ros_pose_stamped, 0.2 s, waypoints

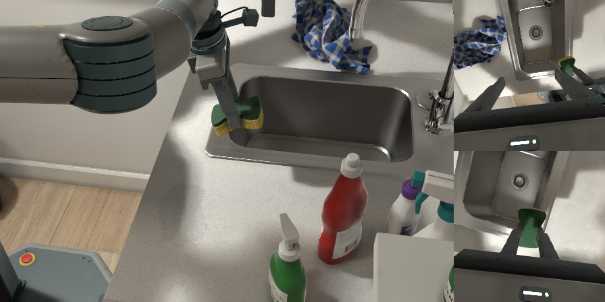R 585 143 242, 25 3 -97, 15 -99 0, 37. L 634 312 417, 0 0 -100, 0 -100 0, 128. Camera 752 -722 1001, -15 70 -70, 98 18 -3
right_pose: {position: {x: 0.5852, y: 0.1432, z: 0.2418}, orientation: {x: -0.989, y: -0.074, z: -0.127, w: 0.008}}
right_gripper: {position: 0.0371}
left_pose: {position: {x: 0.6344, y: 0.3117, z: 0.4170}, orientation: {x: 1.000, y: 0.000, z: -0.001, w: 0.001}}
left_gripper: {position: 0.1280}

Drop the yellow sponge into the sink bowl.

right_pose: {position: {x: 0.6192, y: 0.1760, z: 0.2349}, orientation: {x: -0.974, y: -0.064, z: -0.217, w: 0.014}}
right_gripper: {position: 0.0350}
left_pose: {position: {x: 0.6344, y: 0.3114, z: 0.4170}, orientation: {x: 1.000, y: 0.000, z: 0.000, w: 0.000}}
